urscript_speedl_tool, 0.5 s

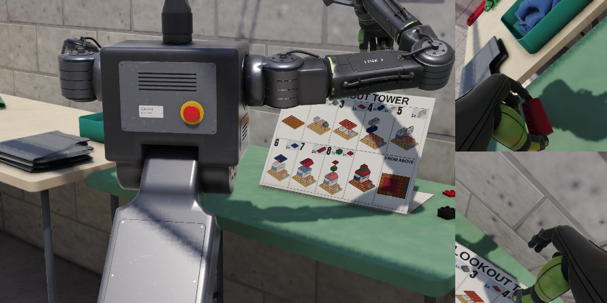R 369 230 1773, 0 100 1, 54 -1 84, 73, tips 15 3 125, 23 91 125, 6 91 125, -10 41 66, -22 39 59. L -187 490 1976, 0 100 1, 66 1 -75, 40, tips 15 -8 124, 15 -81 125, 6 -45 63, -10 -41 57, -22 -41 51. Base. Camera 564, 0 25 97, 100 1 0

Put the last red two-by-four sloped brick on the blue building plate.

speedl(in_tool([0.000, 0.000, 0.000, 0.00, 0.00, 0.00]), a=5) # right
rq_move(60) # right
set_thumb([0.000, 0.000, 0.000]) # right
set_index([0.000, 0.000, 0.000]) # right
set_middle([0.000, 0.000, 0.000]) # right
set_ring([0.000, 0.000, 0.000]) # right
set_little([0.000, 0.000, 0.000]) # right
speedl(in_tool([-0.004, 0.037, -0.062, 0.00, 0.00, 0.69]), a=5) # left
rq_move(190) # left
set_thumb([0.000, 0.000, 0.000]) # left
set_index([0.000, 0.000, 0.000]) # left
set_middle([0.000, 0.000, 0.000]) # left
set_ring([0.001, -0.003, -0.002]) # left
set_little([-0.001, -0.003, -0.002]) # left
set_base([0.000, 0.000, 0.000])
